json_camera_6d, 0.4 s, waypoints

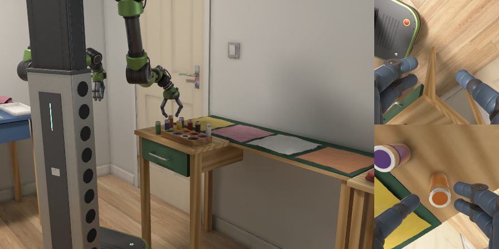R -86 -55 2234, 0 97 24, -99 3 -11, 40, tips 0 -29 145, 12 28 146, -12 28 146. L -476 -150 2211, 0 97 24, 14 -24 96, 45, tips 0 32 146, 12 -30 147, -12 -30 147. Base. Camera 1337, 0 -97 -24
{"right": {"position": [-0.086, -0.055, 2.234], "rotation": [0.114, 0.237, -0.965, -0.994, 0.028, -0.110], "gripper": 0.040, "thumb": [0.000, -0.029, 0.145], "index": [0.012, 0.028, 0.146], "middle": [-0.012, 0.028, 0.146]}, "left": {"position": [-0.476, -0.150, 2.211], "rotation": [-0.989, -0.035, 0.141, 0.145, -0.236, 0.961], "gripper": 0.045, "thumb": [0.000, 0.032, 0.146], "index": [0.012, -0.030, 0.147], "middle": [-0.012, -0.030, 0.147]}, "base": [0.000, 0.000, 0.000]}

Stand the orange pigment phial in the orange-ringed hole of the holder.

{"right": {"position": [-0.086, -0.046, 2.236], "rotation": [0.111, 0.241, -0.964, -0.994, 0.032, -0.107], "gripper": 0.040, "thumb": [0.000, -0.029, 0.145], "index": [0.012, 0.029, 0.146], "middle": [-0.012, 0.029, 0.146]}, "left": {"position": [-0.476, -0.150, 2.211], "rotation": [-0.989, -0.036, 0.140, 0.145, -0.236, 0.961], "gripper": 0.046, "thumb": [0.000, 0.032, 0.146], "index": [0.012, -0.031, 0.147], "middle": [-0.012, -0.031, 0.147]}, "base": [0.000, 0.000, 0.000]}
